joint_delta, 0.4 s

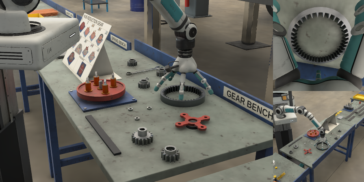R joints -48 74 61 0 45 -39, 501 499 36, 0 0 -100, 5 100 0, 158, tips 0 -117 127, 110 -36 130, 70 96 128, -70 96 129, -112 -36 129. Torso joints 864. Base. Camera 544 -899 584, -16 92 -37, 99 16 -2

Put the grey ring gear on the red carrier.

R500503497500501498500t500500500i502499498m500500500r500500500l499500499 B500500500
